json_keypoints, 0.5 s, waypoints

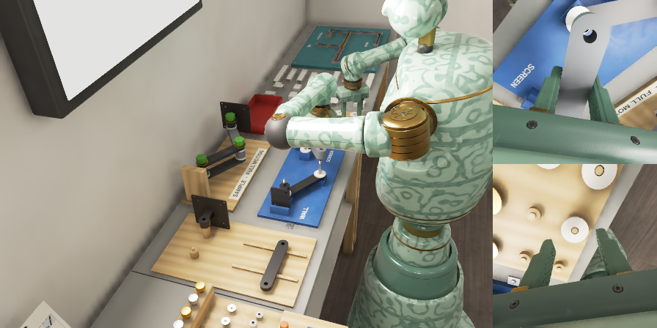R 330 -376 56, 0 0 -100, -80 -60 1, 51. L 370 -49 124, 8 6 -99, 80 60 10, 32. Base. Camera -27 1202 1018, 38 -71 -59, -91 -41 -8
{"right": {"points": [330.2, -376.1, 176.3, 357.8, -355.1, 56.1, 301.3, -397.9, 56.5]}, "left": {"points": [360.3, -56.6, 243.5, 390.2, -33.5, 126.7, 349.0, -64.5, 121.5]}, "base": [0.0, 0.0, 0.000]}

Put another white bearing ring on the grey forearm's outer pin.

{"right": {"points": [330.0, -376.1, 176.4, 357.7, -355.1, 56.2, 301.2, -397.9, 56.6]}, "left": {"points": [359.4, -57.0, 227.2, 385.7, -37.4, 109.9, 352.5, -61.8, 105.7]}, "base": [0.1, 0.0, 0.000]}
